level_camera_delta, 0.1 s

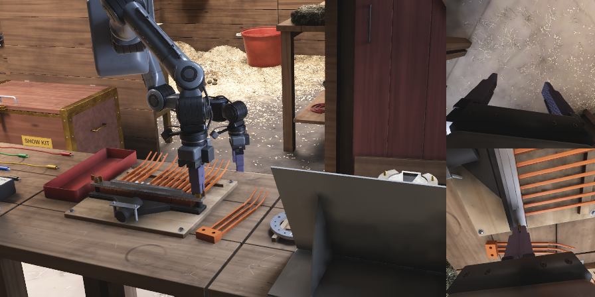R -101 634 1416, 0 100 0, 42 0 91, 3. L 8 862 2124, 0 100 0, -11 0 99, 94. Base. Camera 1561, -2 35 94, 100 6 0

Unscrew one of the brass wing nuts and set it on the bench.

R500500500500498500497 L500500500 B500500500
